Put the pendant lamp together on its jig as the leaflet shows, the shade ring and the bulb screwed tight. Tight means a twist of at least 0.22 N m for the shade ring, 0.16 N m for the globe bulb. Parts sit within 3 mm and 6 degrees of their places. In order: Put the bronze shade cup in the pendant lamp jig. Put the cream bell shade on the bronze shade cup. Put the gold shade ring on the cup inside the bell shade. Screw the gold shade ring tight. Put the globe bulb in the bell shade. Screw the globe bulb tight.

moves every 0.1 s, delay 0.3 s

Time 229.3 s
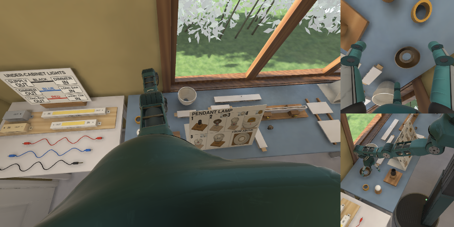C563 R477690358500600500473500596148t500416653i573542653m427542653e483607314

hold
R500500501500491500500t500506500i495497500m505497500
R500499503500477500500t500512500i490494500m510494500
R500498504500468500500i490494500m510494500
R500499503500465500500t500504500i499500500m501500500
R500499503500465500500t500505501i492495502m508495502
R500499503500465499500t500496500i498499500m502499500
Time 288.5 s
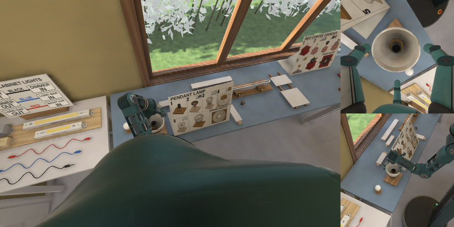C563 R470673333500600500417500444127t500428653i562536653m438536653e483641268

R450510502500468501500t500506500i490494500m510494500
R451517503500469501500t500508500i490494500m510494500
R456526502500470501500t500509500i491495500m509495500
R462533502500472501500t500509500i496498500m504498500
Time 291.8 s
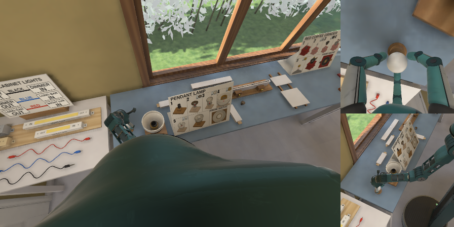C563 R426710336500600500512500401053t500465652i530517653m470517653e472638270

Rt500503499i496497498m504498498
Rt500506497i491495496m508495496
Rt500510497i488493495m511493495
Rt500509497
hold
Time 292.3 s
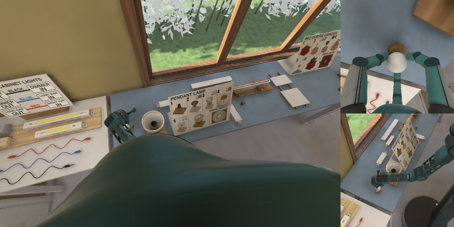C563 R426710336500600500512500401047t500467653i527516653m473515653e472638270

hold
R500485500
R500470500
R502456499500498500500
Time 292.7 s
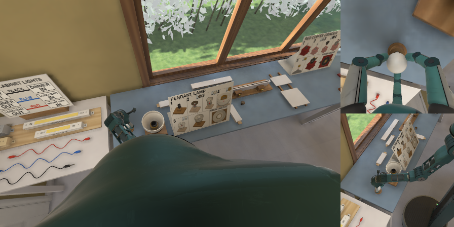C563 R426710336500600500512500401045t500468652i526515652m474515652e472638270

R505448499500496500500
R510442500499496500500
R517443500499497499500
R526445499
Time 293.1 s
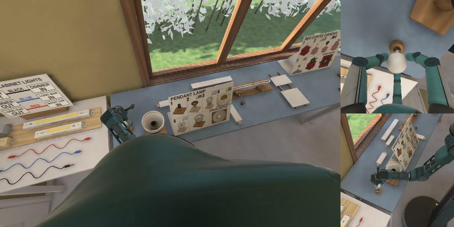C563 R427696335500600501514501401045t500468652i526515652m474515652e474639269

R534450498
R543458498499503500500
R551466497499506500500
R555477497499507499500
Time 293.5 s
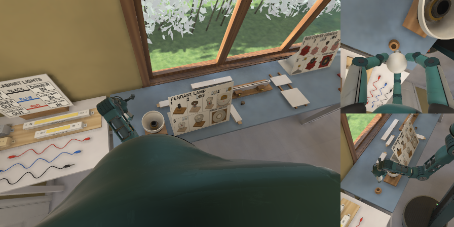C563 R435672335500600501517501402045t500468652i526515652m474515652e476639269

R555488497499508499500
R549497497499508499500
R542504497500508499500
R531510498500506499500
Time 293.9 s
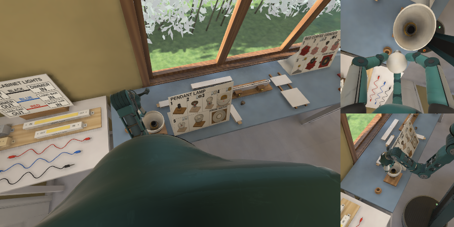C563 R456659334499600500510501400045t500468652i526515652m474515652e482641269

R521513499500505499500
R510509500
R503503500
hold
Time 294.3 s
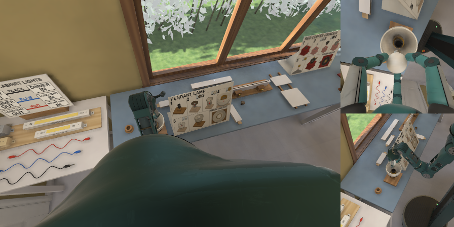C563 R472662332500600500500500400045t500468652i526515652m474515652e489643265

hold
R500509500
R500517500
R500521499
R500520500
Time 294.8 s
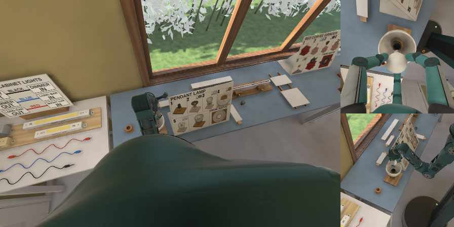C563 R474663332500600500498500400045t500468652i526515652m474515652e490643263

R500520500
R500519500
R500516500
R500511500
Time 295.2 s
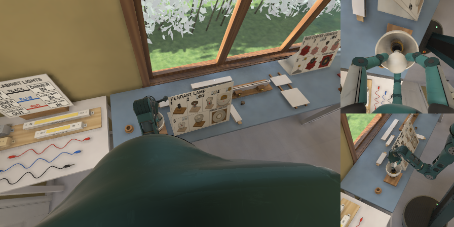C563 R474671332500600500498500400045t500468652i526515652m474515652e491644259

R500508500
R500507500
R500506500
R500505500500502500500
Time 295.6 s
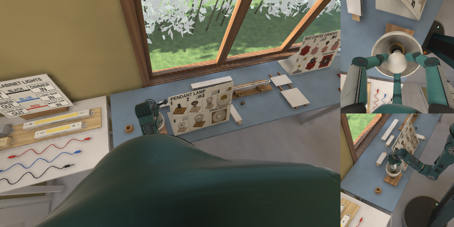C563 R474678332500600500498500400045t500468652i526515652m474515652e492644256

R500503499500514500500
R500502499500528500500
R500501500500541500500
R500501500499549500500
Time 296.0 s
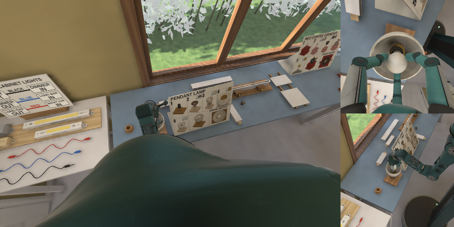C563 R474681332500600500497500400045t500469652i526515652m474515652e492644255

R501501500499551500500
R501501500500546499500
R501501500500529499500
R501500500
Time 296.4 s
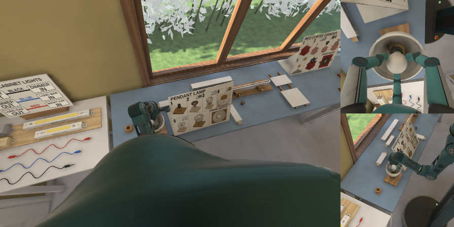C563 R474681332500600500445500416044t500469652i526515652m474515652e489644260

hold
hold
R501500500500500500500
hold
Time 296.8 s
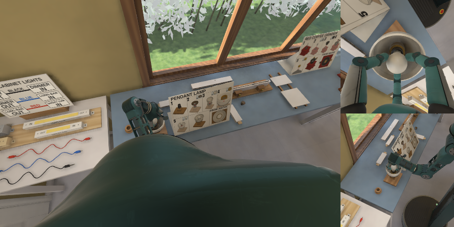C563 R474681332500600501415501448044t500469652i526515652m474515652e486642265

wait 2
Rt500507498i492494497m509494497
Rt500503499i496498499m504497499
Rt500499500i501500500m499500500
hold
Rt500498500i501501500m499501500
Rt500498500i502501500m499501500
Rt500496500i503502500m497502500
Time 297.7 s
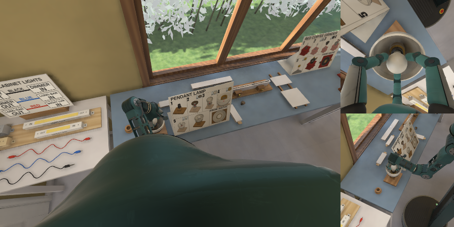C563 R474681332501600501414501449047t500468652i527516652m473516652e486642266

Rt500498500
hold
Rt500499500i502501500m498501500
Ri502501500
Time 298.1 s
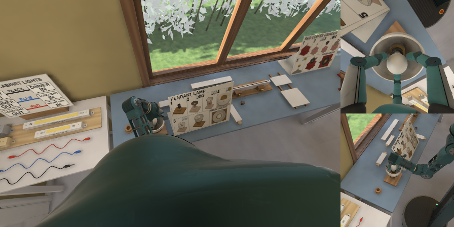C563 R474681332501600500414501448053t500465652i529517652m470517653e486642266

R499496500
R500492500
R500488500
R500487500
R500491500
hold
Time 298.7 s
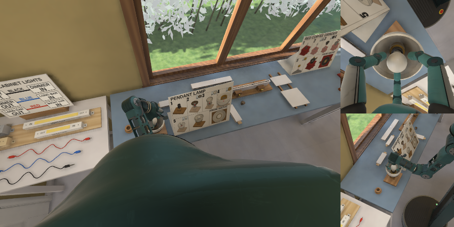C563 R474679332500600500415501448057t500463652i532518652m468519653e485642266

R500500500499500500500
R500500500
Rt500498500i502501500m498501500
Rt500492500i507504500m494504500
